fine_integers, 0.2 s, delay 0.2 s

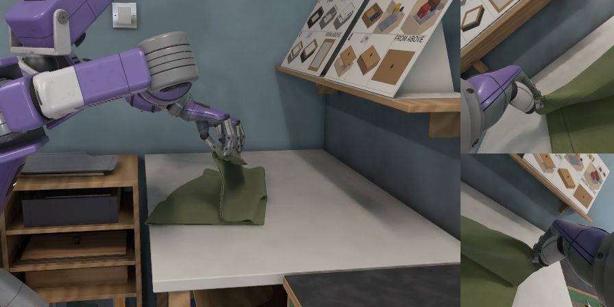R 498 78 173, 30 -2 -95, 95 -5 30, 0, tips 16 36 125, 22 51 126, 5 51 127, -12 47 122. L 569 484 87, 37 -2 -93, -93 5 -37, 0, tips 15 -35 125, 21 -50 126, 2 -50 127, -12 -47 122. Base. Camera 411 -1225 463, 8 97 -22, 100 -8 1
49760,7767,17279,21117,19940,3045,0,1612,3620,12499,2164,5054,12575,468,5092,12664,-1245,4745,12215,56914,48433,8738,-19636,20736,-4006,0,1452,-3541,12466,2134,-5019,12561,243,-5041,12718,-1239,-4700,12188,0,0,0

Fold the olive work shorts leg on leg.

54338,7598,20725,21106,19938,3084,51,2174,8146,9846,1778,2188,10949,508,3524,11727,-1236,4789,12199,58084,48304,9786,-19661,20815,-3792,0,2117,-8025,9829,1769,-2243,10988,596,-3366,11741,-1239,-4694,12189,4,8,0
